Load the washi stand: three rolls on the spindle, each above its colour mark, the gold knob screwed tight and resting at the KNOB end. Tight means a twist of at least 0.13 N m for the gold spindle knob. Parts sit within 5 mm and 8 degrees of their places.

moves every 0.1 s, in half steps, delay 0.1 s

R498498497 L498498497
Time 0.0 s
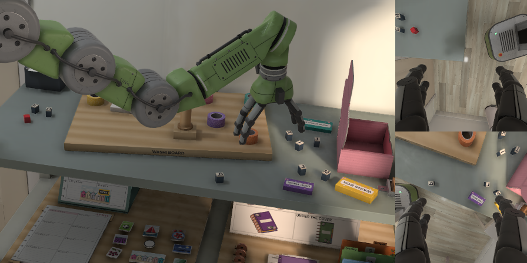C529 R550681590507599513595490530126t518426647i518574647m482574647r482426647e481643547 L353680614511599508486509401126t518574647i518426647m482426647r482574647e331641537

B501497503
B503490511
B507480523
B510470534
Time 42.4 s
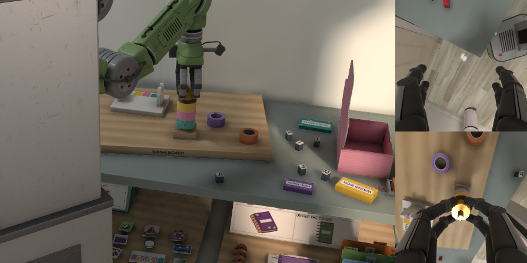C529 R501685642500600501506501400011t519487645i518514645m482515645r482484645e458646583 L344680630507599511525509404126t518574647i518426647m482426647r482574647e354641551

R501512497498604501500
R502512499499612503500
R501512497499612503500
R501512497498614501500
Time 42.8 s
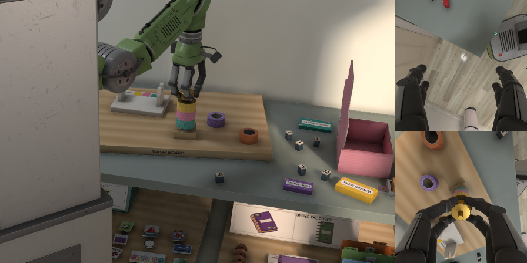C529 R501685642500600501433500426011t519487645i518514645m482515645r482484645e457642582 L344680630507599511525509404126t518574647i518426647m482426647r482574647e354641551

R501512497498612501500
R501510497500614500500
R501510497501614502500
R501512497499614503500
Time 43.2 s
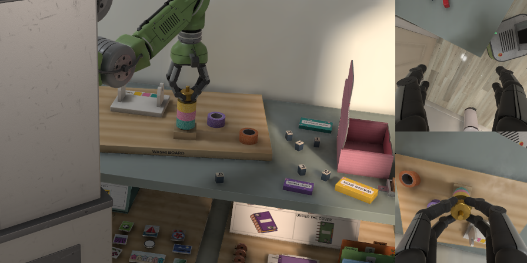C529 R501685642500600501400500499011t519487645i518514645m482515645r482484645e457640581 L344680630507599511525509404126t518574647i518426647m482426647r482574647e354641551

R501512497499614503500
R500512496498612501500
R500510496498612501500
R501510497498612501500
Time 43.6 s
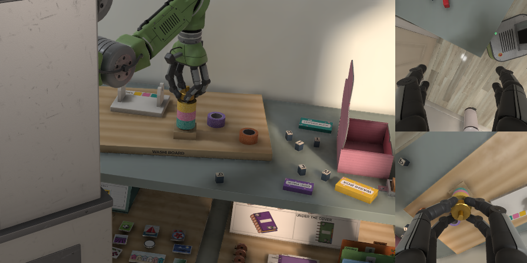C529 R501685642500600500439500579011t519487645i518514645m482515645r482484645e457639582 L344680630507599511525509404126t518574647i518426647m482426647r482574647e354641551

R501512497500612500500
R500512496500614500500
R500510496501614502500
R501510497499614503500
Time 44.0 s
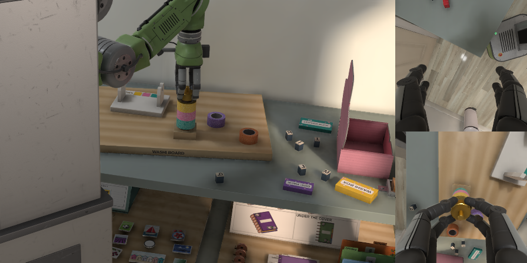C529 R501685642500600501508499600011t519487645i518514645m482515645r482484645e457640581 L344680630507599511525509404126t518574647i518426647m482426647r482574647e354641551

R501512497498612501500
R500512496498612501500
R500512496500612500500
R500512496500614500500
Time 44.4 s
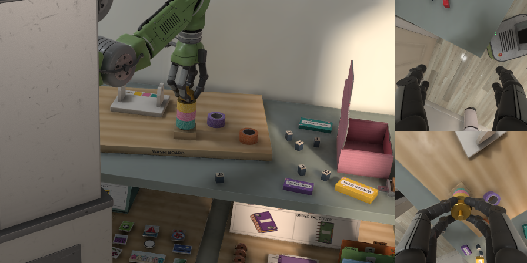C529 R501685643500600500579500562011t519487645i518514645m482514645r482484645e457639582 L344680630507599511525509404126t518574647i518426647m482426647r482574647e354641551

R500510496498612501500
R500512496499612503500
R500512496500614500500
R500510496500614500500
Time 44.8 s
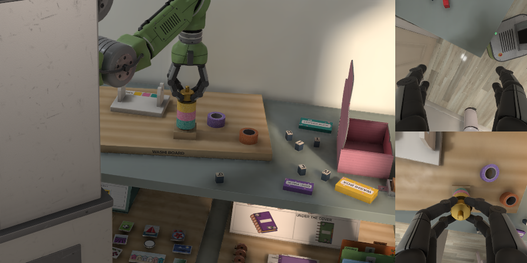C529 R501685642500600501597500474011t519487645i518514645m482514645r482484645e457639582 L344680630507599511525509404126t518574647i518426647m482426647r482574647e354641551

R500510496498612501500
R501512497499614503500
R501512497498588501500
R500512496498544501500
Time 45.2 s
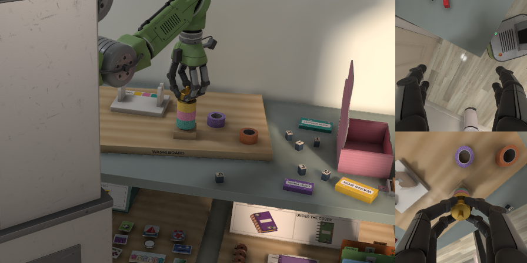C529 R501685642500600500561500420011t519487645i518514645m482514645r482484645e457639582 L344680630507599511525509404126t518574647i518426647m482426647r482574647e354641551

hold
hold
R499510498t499513494i500481492m500480491r500521491
R499506498t500504499i500493498m500493498r500507498
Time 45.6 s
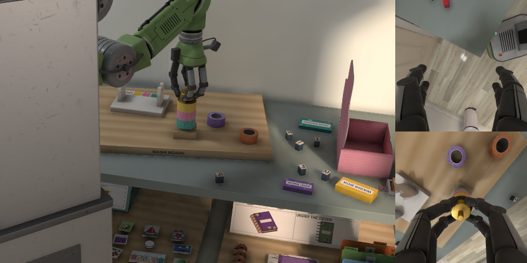C529 R501685642500600500556500417011t519487645i518514645m482515645r482484645e457639582 L344680630507599511525509404126t518574647i518426647m482426647r482574647e354641551

R501504497t500499500i500501500m500501500r500499500
R501504497500500500500t500499500r500499500
R498502497t500499500i500501500m500501500r500499500
R498498497500492500500t500498500i500501500m500501500r500498500
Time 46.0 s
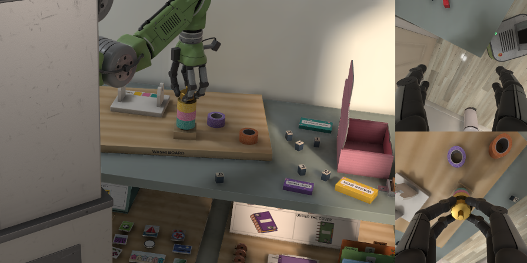C529 R501685642500600500556500417016t520484646i518516645m482517646r482482646e457640582 L344680631507599511525509404126t518574647i518426647m482426647r482574647e354641551

R500496496500452500500t500494500i500506500m500505500r500494500
R500492496500406500500t499487500i500512501m500512500r500488500
R500490496500384500500t499486500i500514501m500514501r500489501
R498490497500382500500t499492501i500508501m500508501r500494501
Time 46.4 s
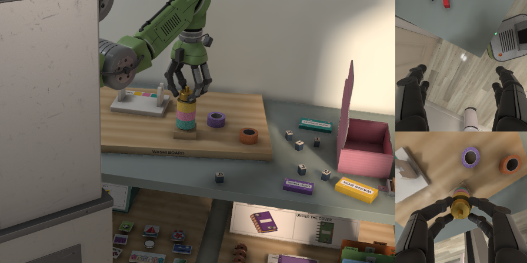C529 R501684642500600500592500461036t519473646i518526646m482526646r482472646e457641582 L344680631507599511525509404126t518574647i518426647m482426647r482574647e354641551

R498494497500380500500t499498501m500502501r500499501
R501498497500382500500m500499500
R501498497500380500500t500501500
R501498497500380500500
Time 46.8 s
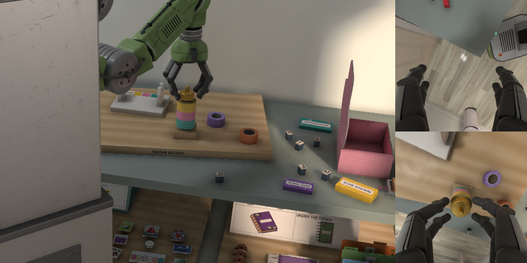C529 R501683642500600500588500547042t518471647i518529646m482529647r482471647e458645583 L344680631507599511525509404126t518574647i518426647m482426647r482574647e354641551

R499498498501382502500e501506502
R499498498501382502500e500498500
R500500496500380500500
R500500496500380500500e501504502
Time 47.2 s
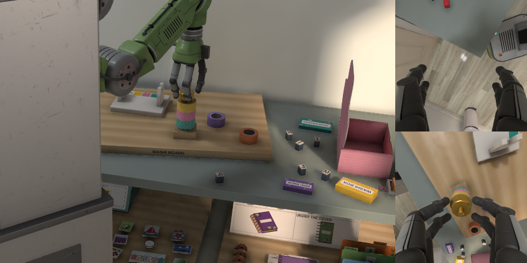C529 R501683642500600500519500598041t519471647i518529646m482528646r482471647e458646583 L344680631507599511525509404126t518574647i518426647m482426647r482574647e354641551

R499498498500380500500e501498502
R499498498502382499500e500498500
R499498498502382499500e500500500
R501498497500380500500e501498502
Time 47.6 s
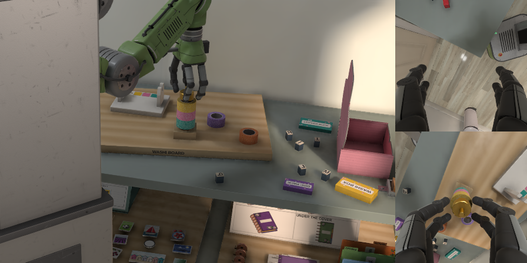C529 R501683642500600500428500569041t519471647i518529646m482528646r482471647e458646583 L344680631507599511525509404126t518574647i518426647m482426647r482574647e354640551

R500498496500380500500e502500503
R500498496500380500500e501500502
R499498498502380499500e501500502
R499498498502382499500e500500500
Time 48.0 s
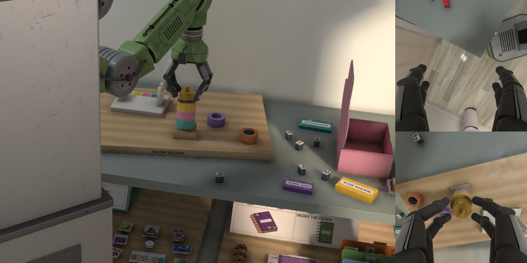C529 R501683642499600500400499498041t519471647i518529646m482528646r482471647e458646583 L344680631507599511525509404126t518574647i518426647m482426647r482574647e354640551

R498500497500382500500e501502502
R500498496500380500500e501500502
R501498497502380499500e501500502
R499498498502380499500e500500500
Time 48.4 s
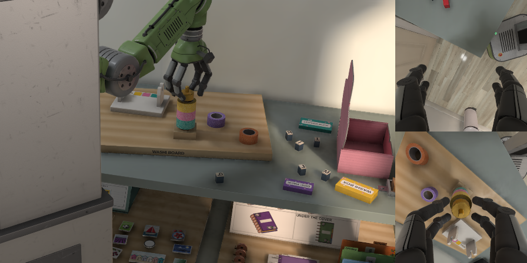C529 R501683642500600500447500415041t519471647i518529646m482528646r482471647e458646583 L344680631507599511525509404126t518574647i518426647m482426647r482574647e354640551

R499498498502380499500
R500498496500388500500e500502500 Le500502500
R500498496500430500500
R499498498500474500500
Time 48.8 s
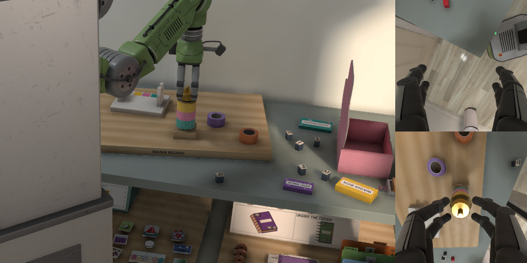C529 R501683642499600500507500400041t519471647i518529646m482528646r482471647e458646583 L344680631507599511525509404126t518574647i518426647m482426647r482574647e354641551

hold
hold
R501500497t500503500i500498500m500497500r500503500
Rt500509500i500492500m500492500r500509500
R500500496t500512500i500489500m500488500r500513500
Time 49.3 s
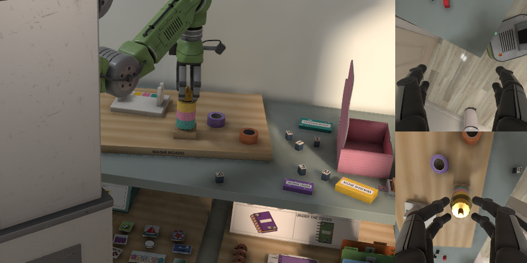C529 R501683642499600500509500400039t519473647i518528646m482527646r482472647e458646584 L344680631507599511525509404126t518574647i518426647m482426647r482574647e354641551

Rt500512500i500489500m500488500r500513500
Rt500505500i500490500m500495500r500506500
R499498498t500501500i500495500m500500499r500501499
Rt500505498i500496498m500493497r500508497
